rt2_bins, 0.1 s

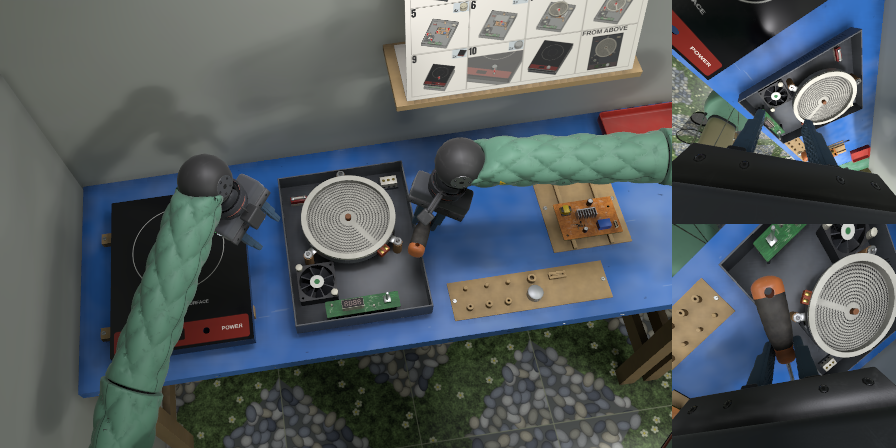R 716 27 138, 3 23 -97, 56 80 21, 26. L 740 339 231, -4 -33 -94, 65 -72 23, 52. Base. Camera 105 317 1415, 46 -8 -89, -26 -96 -5

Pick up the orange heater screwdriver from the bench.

0 127 134 131 135 131 115 254 127 122 131 121 123 115 135 128 128 128
